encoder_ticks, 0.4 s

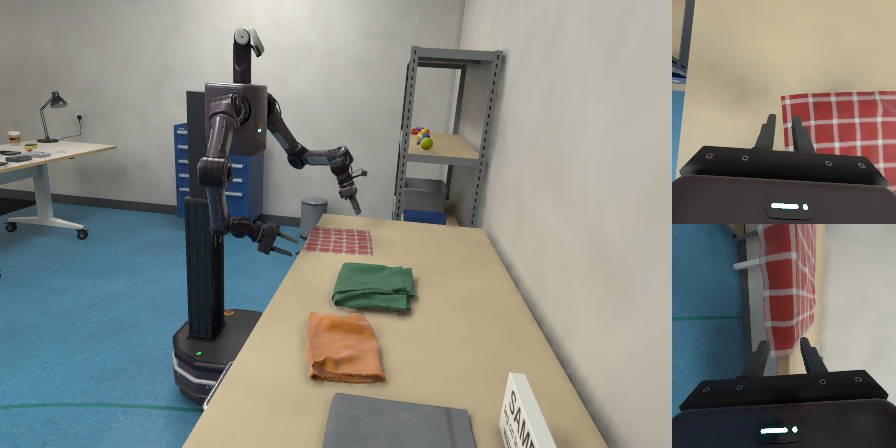R joints 16 56 -112 101 75 -11 -42, 324 -218 804, 90 22 -37, 36 8 93, 46. L joints 30 23 -39 93 -67 -68 105, 543 95 885, 44 -1 -90, -1 -100 0, 23. Torso joints 796. Base. Camera 668 -1842 1417, -11 95 -29, 99 13 6
2233,2690,770,3194,2901,1917,1575,46,2389,2304,1603,3105,1291,1273,3241,23,796,0,0,2048

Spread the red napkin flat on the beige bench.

2233,2690,771,3194,2901,1917,1575,46,2401,2297,1595,3084,1293,1279,3240,23,796,0,0,2048
